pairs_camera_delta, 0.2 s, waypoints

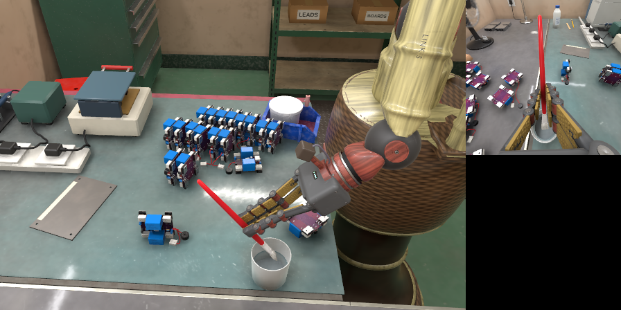R 37 126 718, -77 52 36, -7 -64 77, 10. Camera 722, 0 -77 -64

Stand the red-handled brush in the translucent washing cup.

position x=+7 y=+25 z=+20 rotation rx=-0.1 ry=-0.1 rz=-0.1 grip=-10
